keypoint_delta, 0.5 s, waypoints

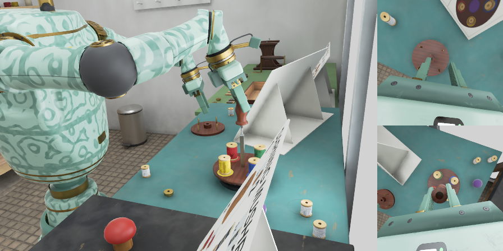R 113 252 744, 35 93 7, 17 1 -99, 29. L 29 371 1095, 32 95 -3, -11 0 -99, 44. Base. Camera 472, -3 37 93, 100 9 0

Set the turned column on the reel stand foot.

R500577500502499496500499505 L500500500500500500500500500 B500500500
